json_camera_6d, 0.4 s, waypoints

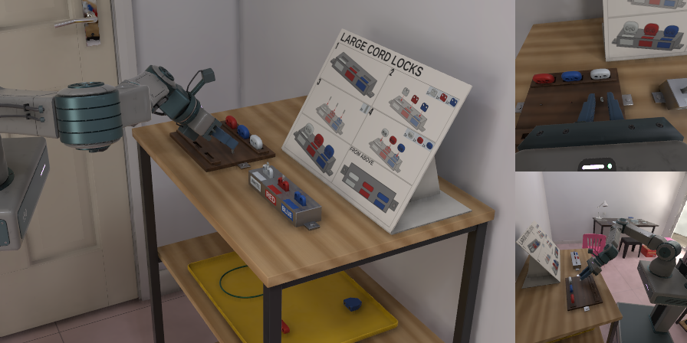R -64 -68 1638, 65 47 60, 45 39 -80, 22. Camera 1559, -1 -90 -44
{"arm": {"position": [-0.064, -0.068, 1.638], "rotation": [0.605, -0.795, -0.041, 0.455, 0.388, -0.802], "gripper": 0.022}}

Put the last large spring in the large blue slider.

{"arm": {"position": [-0.057, -0.063, 1.645], "rotation": [0.605, -0.795, -0.041, 0.455, 0.388, -0.802], "gripper": 0.022}}
